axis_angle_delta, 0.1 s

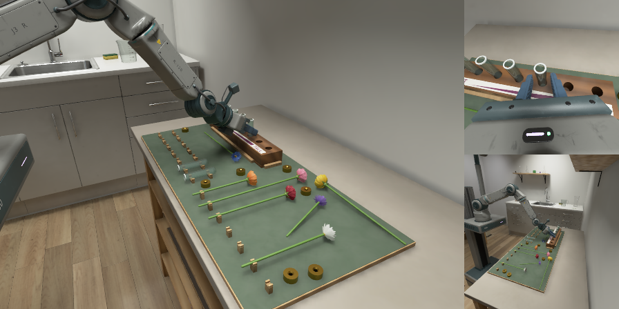R 792 201 895, 76 31 -57, 37 -93 0, 36. Base. Camera 440 -679 1273, 28 85 -44, 95 -33 -2

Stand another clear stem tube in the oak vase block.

position: -0.4 -0.2 0.5
